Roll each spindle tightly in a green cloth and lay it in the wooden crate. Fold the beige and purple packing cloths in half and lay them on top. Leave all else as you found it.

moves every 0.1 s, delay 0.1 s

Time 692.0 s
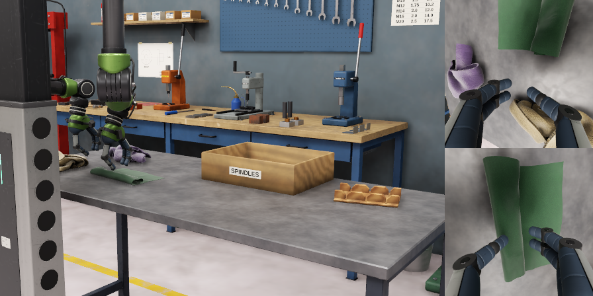C510 R408600744512598517566479572033t500474645i512525647m488524647e422524663 L375593778528592528440539430024t500522645i512480647m488480647e308518717

hold
hold
hold
R501503500498500502500
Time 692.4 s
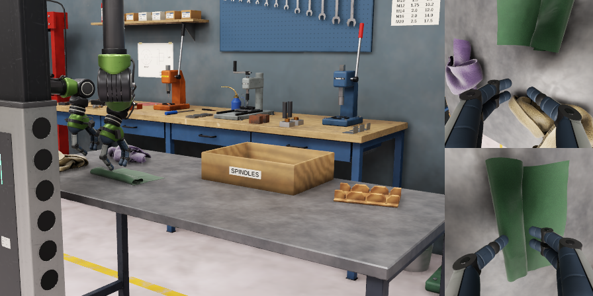C510 R407600744512599512567483572033t500474645i512525647m488524647e422524667 L374593779524593529441538429024t500522645i512480647m488480647e309518717

R501508500495500504500
R501512501493500506500
R501515500492500508500
R501514501492500508500
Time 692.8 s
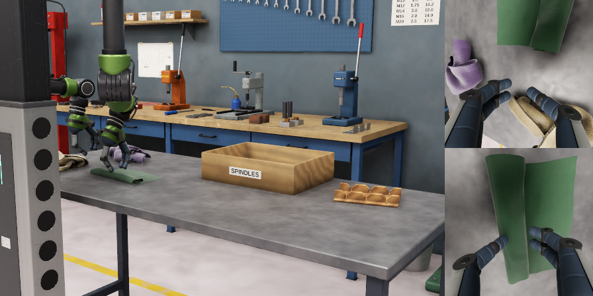C510 R407603745507599507568490573033t500474645i512525647m488524647e421525669 L374593779524593529441538429024t500522645i512480647m488480647e309518717

R501514500491500508500
R502514500492500507500
R502514501494500506500t500499502
R501508501496500505500
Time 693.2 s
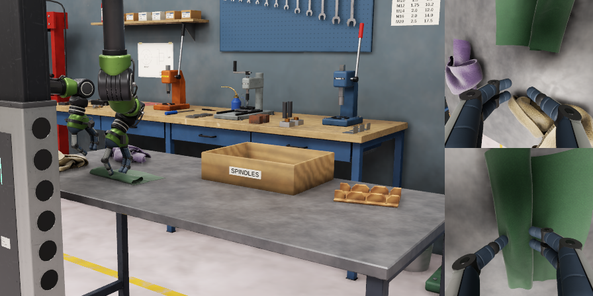C510 R407607744498600497568504573034t500474645i512525647m488524647e421524676 L374593778524593529441538429024t500522645i512480647m488480647e309518717

R500504501497500503500
Rt500502500
Rt500503499
R500500499
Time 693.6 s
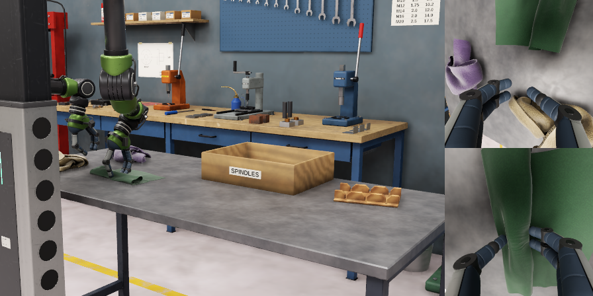C510 R407608745494600494568509573034t500473646i512525647m488524647e421524680 L374593779524593529441538429024t500522645i512480647m488480647e309519717

Rt500503499
hold
Rm500500499
Rt500506500i500495500m500494500
hold
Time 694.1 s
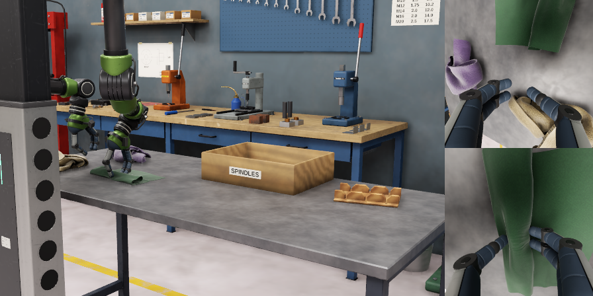C510 R407608745494600494568508573033t500474646i512525647m488524647e421524680 L374593779524593529441538429024t500522645i512480647m488480647e309518717

Ri500495500m500495500
Rt500501499i500494499m500493499
Ri500494500m500493499
Rm500494500
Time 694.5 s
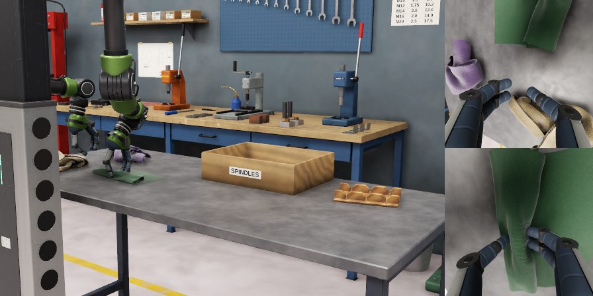C510 R407608745494600494568508573026t500477646i512520647m488520647e421524680 L374593779524593529441538429024t500522645i512480647m488480647e309518717

Ri500495500m500495500
Ri500494500m500494500
Rt500501500i500493499m500493499
Rt500501500i500493499m500493499
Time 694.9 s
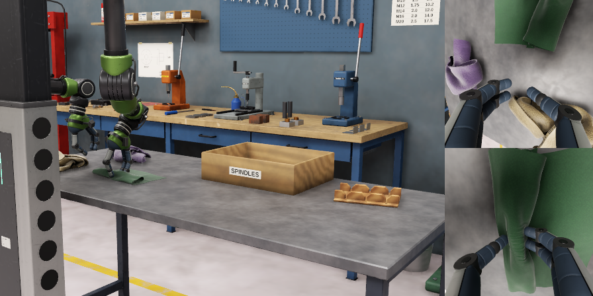C510 R407608745494600494568508573024t500474646i512516648m488516648e421524680 L374593779524593529441538429024t500522645i512480647m488480647e309518717

Rt500501500i500492499m500492499
Rm500492499
Ri500492499m500492499
Rt500508498i500493497m500493497
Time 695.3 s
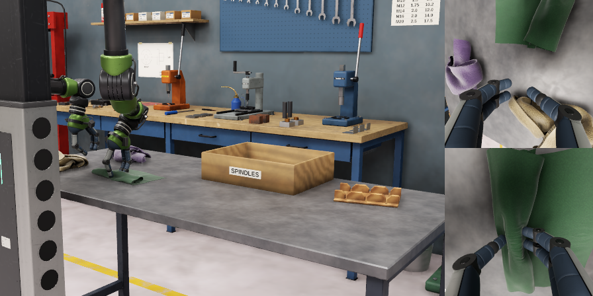C510 R407608745494600494568508573024t500471646i512513648m488512648e421524680 L374593779524593529441538429024t500522645i512480647m488480647e309518717

Rt500521493i500485493m500484493
Rt500512496i500489495m500489495
Rt500523492i500481492m500480491
Rt500532486i500473487m500472486
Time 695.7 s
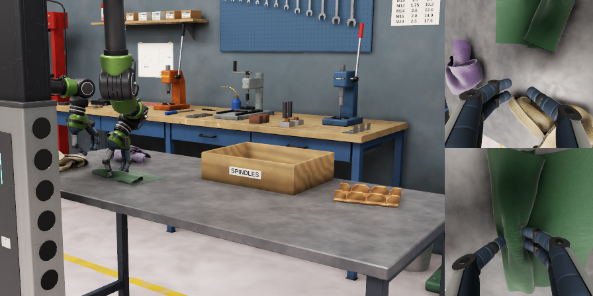C510 R407608745494600494568508573023t500472646i512512648m488512648e421524680 L374593779524593529441538429024t500522645i512480647m488480647e309518717

hold
Rt500530487
R500501499
hold
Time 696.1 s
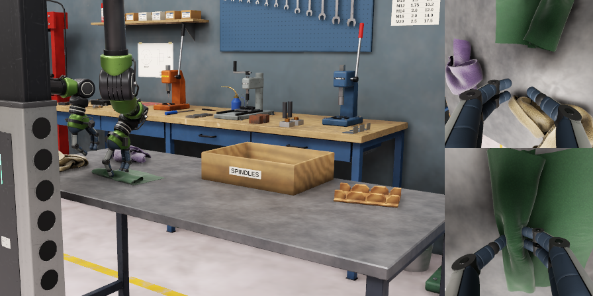C510 R407608745494600494568508573021t500474645i512513648m488512648e421524680 L374593779524593529441538429024t500522645i512480647m488480647e309518717

hold
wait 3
R500499499
R500497499
R500496499
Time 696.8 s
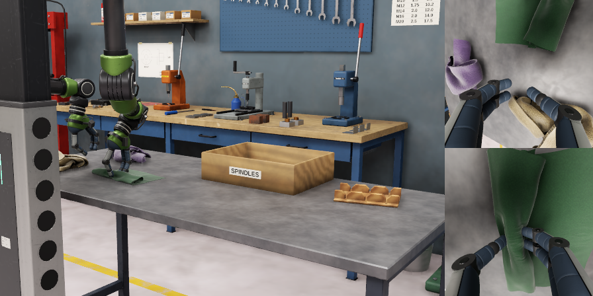C510 R407608745495600494568508573021t500474645i512512648m488512648e421524680 L374593779524593529441538429024t500522645i512480647m488480647e309518717

R500495500i500473486
R499495499500500501500
R498495498499500501500
R497496496
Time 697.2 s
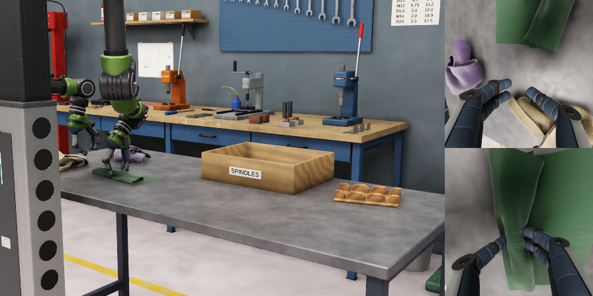C510 R407608745494600494568509573021t500474645i512513648m488513648e421524680 L374593779524593529441538429024t500522645i512480647m488480647e309519717

R496497495499500501500
R495498494499500501500
R494498493499500501500
R494496493499500501500
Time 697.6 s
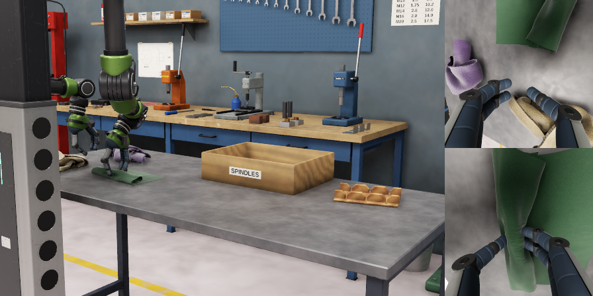C510 R406607743493599492568510573021t500474645i512513648m488513648e421524679 L374593779524593529441538429024t500522645i512480647m488480647e309519717

R494496494499500501500
R495497495499500501500
R496498496
hold
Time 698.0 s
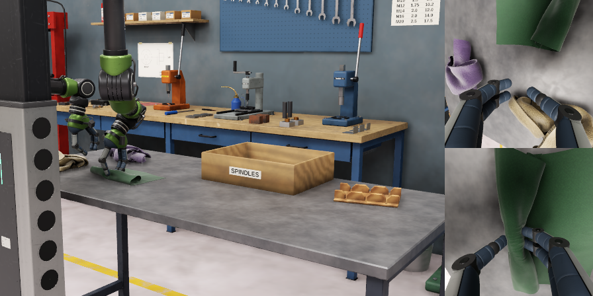C510 R404607741492599491568512573021t500474645i512513648m488513648e421524678 L374593779524593529441538429024t500522645i512480647m488480647e309518717

R498498498
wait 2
R500498499
hold
R500499499
R500500499502500499500
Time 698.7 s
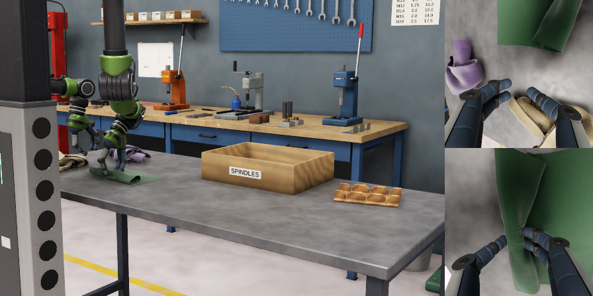C510 R403607741492599491568512573021t500474645i512513648m488513648e421524677 L374593779524593529441538429024t500522645i512480647m488480647e309518717

R500501499503500498500
R500502499503500497500
R499502499503500497500
R499502498
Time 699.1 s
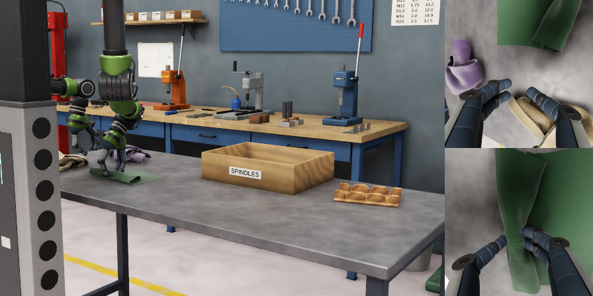C510 R403608741494600494568509573021t500474645i512513648m488513648e421525676 L374593779524593529441538429024t500522645i512480647m488480647e309518717

hold
R500500499
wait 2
R500501499t500527489i500476488m500475488
R499501499501500500500t500517495i500490494m500490494
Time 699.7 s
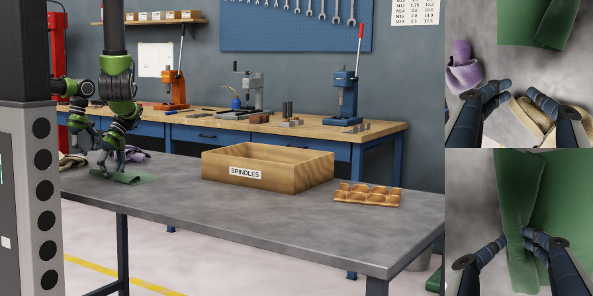C510 R403608741496600495568507573021t500474645i512513648m488512648e421525675 L374593779524593529441538429024t500522645i512480647m488480647e309518717

R499501498t500504500i500506498m500506498
R498500498t500500501i500512499m500512499
R499499498i500512499m500512499
R499498498500500499500t500498501
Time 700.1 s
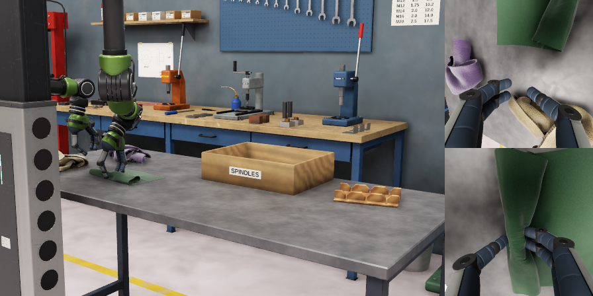C510 R403608740496600496568506573025t500475645i512518647m488517647e421525675 L374593779524593529441538429024t500522645i512480647m488480647e309518717

Ri500504500m500504500
hold
R499499499i500499500m500499500
hold
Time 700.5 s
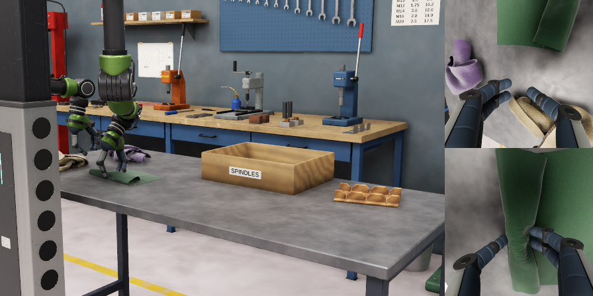C510 R403608740497600496568505573035t500474646i512526647m488526647e421525674 L374593779524593529441538429024t500522645i512480647m488480647e309519717

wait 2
R500496499503500498500 L500500497
R500491498505500496500 L501500494501501499500
R500485497509500493500 L502500489502502497500
R502482496512500492500 L505500485502504495500
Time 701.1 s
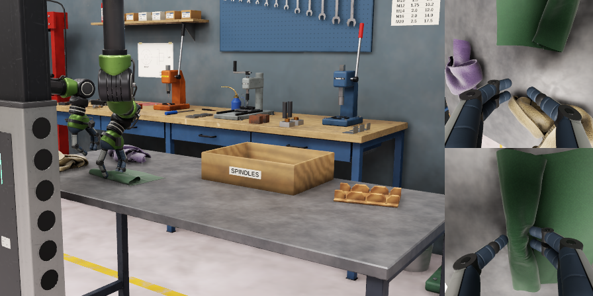C510 R403607740497600497568504573034t500474646i512525647m488525647e421525673 L374593778524593529441538429024t500522645i512480647m488480647e308518717

R505482495516499492500 L509500480501505491500
R508484493518498494500 L513500479500507489500
R507489495514498496500 L510500483500505490500
L507500491
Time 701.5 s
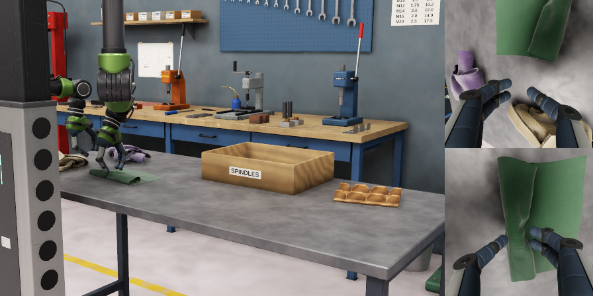C510 R404602739506599513567486573034t500474646i512525647m488525647e422524661 L376593773533590529440544433024t500522645i512480647m488480647e303516716

hold
R500499500501500500500
hold
hold
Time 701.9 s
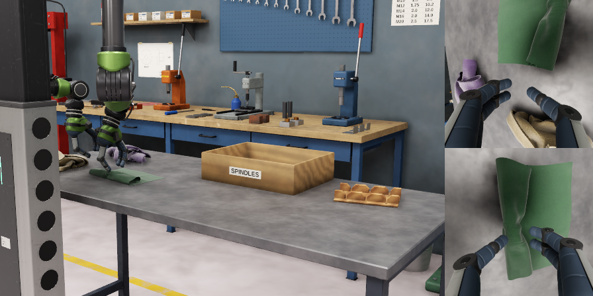C510 R405600739508598520566479572034t500474646i512525647m488525647e423523657 L378593770539588528441547434024t500522645i512480647m488480647e301515715

hold
R504497497507499499500t500506500i500495500m500495500 L506500491499503495500t500499500i500501500m500501500
R508493495514499497500 L512501484499506490500
R512491493519497496500i500495500m500495500 L517502478499509486500
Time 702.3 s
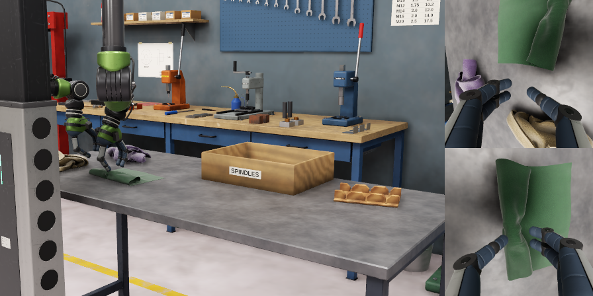C510 R405600739508597522566478572033t500474646i512524647m488524647e423523656 L379593770540588528441547434024t500522645i512480647m488480647e301515715

R513491494521496495500t500507498i500495499m500494499 L520502477499509485500
R513493495522495495500t500501500i500499500m500499500 L522502478500508486500
R513495497522495494500 L525503480501507487500
R513497499521494494500 L526504481501506488500
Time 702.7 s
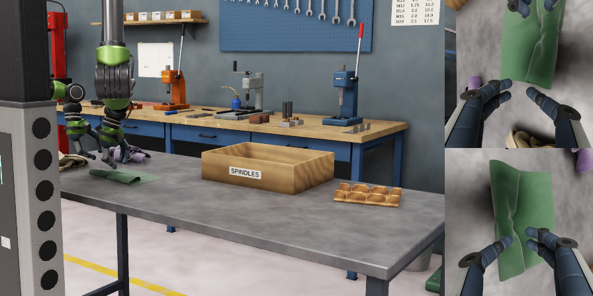C510 R409597738511590543562460568019t500482645i512519646m488518646e425520643 L385594763555580522443556439023t500521645i512481647m488480647e297514715

R512498500521493494500 L526504482501506488500
R512499499520493495500t500499500 L525504484501506488500
R511499499518494495500 L522504485502505489500
R509499498515496496500 L518503487502504491500
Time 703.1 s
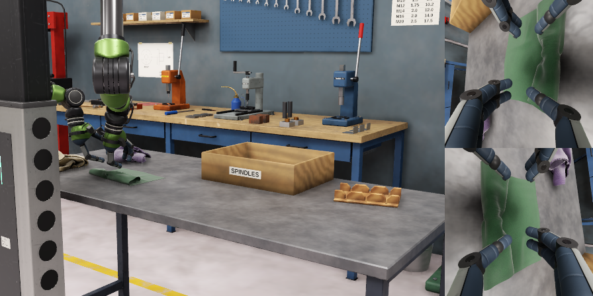C510 R413596738513576563554441560022t500480646i512519646m488519647e426515632 L394595757567572519447564444023t500521645i512481647m488480647e294514720

R507499499511497497500 L514502490501503493500
R504499500507498498500
hold
L501500499
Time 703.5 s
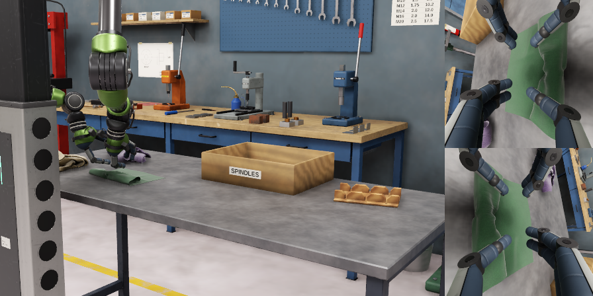C510 R416595738512566574549431553023t500479646i512519646m488519647e425513627 L399595754573566518451569447023t500521645i512481647m488480647e293514724

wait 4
R500500500
hold
R500501501
hold
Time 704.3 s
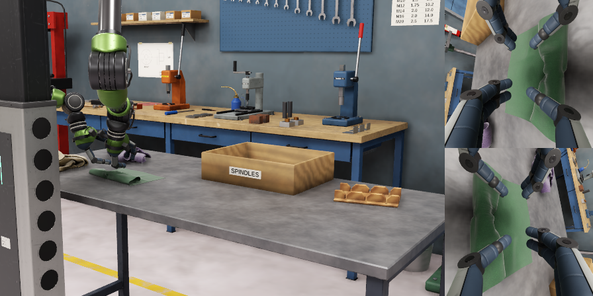C510 R416595738512565575549430553023t500479646i512519646m488519647e425512627 L400595753574565518451569447023t500521645i512481647m488480647e293514724

hold
hold
R503505503 L503505503
R506510506 L506511506
R507515508 L508515508
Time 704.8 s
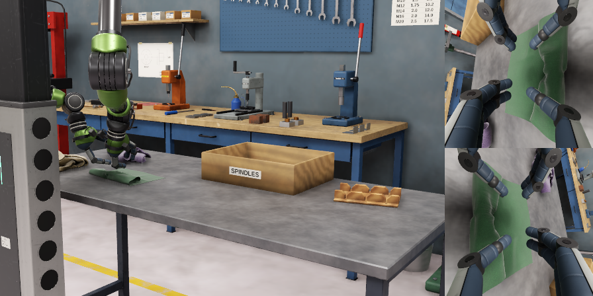C510 R416596738512565575549430553023t500479646i512519646m488519647e425513627 L400596754574565517451569447023t500521645i512481647m488480647e293514724

R506516507 L506516508
R504514505 L504514505
R502511503 L502512503
R501508500 L501509501
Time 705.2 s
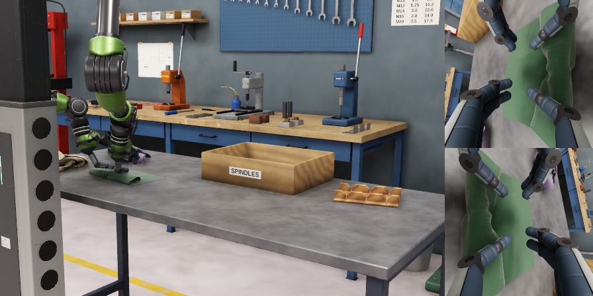C510 R418600741512565575549430553023t500479646i512519646m488519647e422515631 L402600756574565517451569447023t500521645i512481647m488480647e297516724

R500505499 L500505500
R499503497 L498503498
R497502496 L496502496t500502501
R494502493t500497500 L494502494t500503501
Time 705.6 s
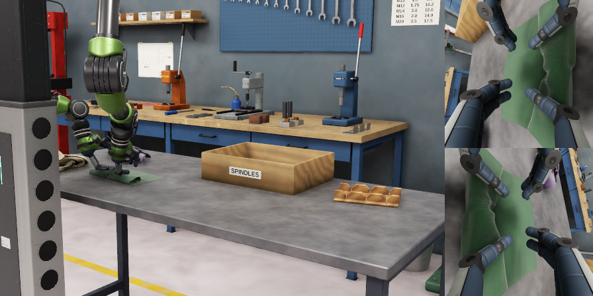C510 R419602741512565575549431553021t500481645i512519646m488519647e421515632 L402602756574565517451569447020t500518645i512481647m488480647e299517725

R492501490t500496501 L491501491t500504502
R490501488t500495501 L489500489t500505502
R490500487 L488500488t500506501
R489500487t500495501 L488500488
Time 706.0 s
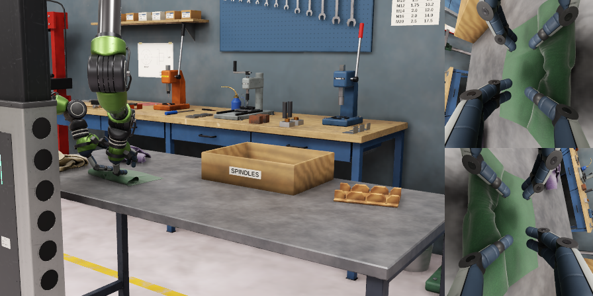C510 R417602739512566574549431553020t500482645i512519646m488519647e424514630 L400602754573566517451569447020t500518645i512481647m488480647e296516725

R489499488t500495501 L488500488
R489499488t500495501 L488500488t500504501
R489499488 L488500488t500504501
R489499488 L488499488
